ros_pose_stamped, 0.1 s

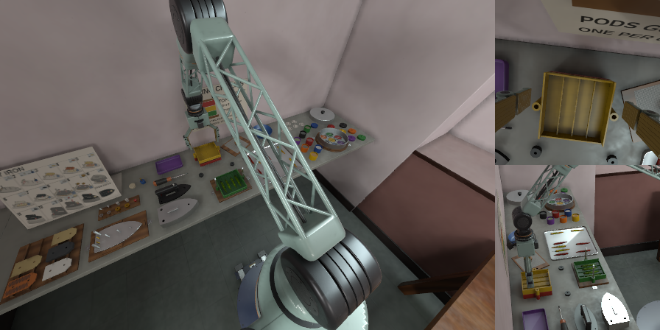R 933 39 90, 0 0 -100, -3 -100 0, 168. Base. Head -28 49. Camera 49 174 838, 58 -31 -75, -47 -88 0
pose: {position: {x: 0.9326, y: 0.0387, z: 0.0901}, orientation: {x: -1.000, y: 0.015, z: 0.002, w: 0.001}}
gripper: {position: 0.1682}
base: {forward: 0.0000, left: 0.0000, turn_left: 0.000}
head: {pan: -0.485, tilt: 0.850}

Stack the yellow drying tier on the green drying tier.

pose: {position: {x: 0.9326, y: 0.0387, z: 0.0830}, orientation: {x: -1.000, y: 0.015, z: 0.001, w: 0.001}}
head: {pan: -0.482, tilt: 0.848}
